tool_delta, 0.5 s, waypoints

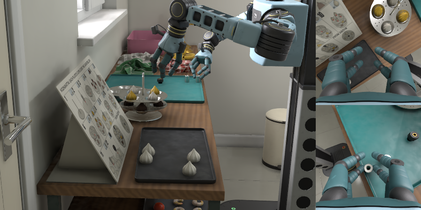R 198 516 2157, -34 68 -65, -88 0 47, 12, tips 18 -14 131, 19 15 131, -19 17 132, -19 -16 132. L 21 343 1476, -27 94 21, 61 0 79, 26, tips 18 21 130, 19 -21 131, -19 -21 131, -19 21 131. Base. Camera 564, 0 30 95, 100 -1 0

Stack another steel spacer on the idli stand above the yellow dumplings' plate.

R499500501500500500488t500507496i500487494m500484492r500515493 L500500500500500500499i500500500m500500500r500500500 B500500500
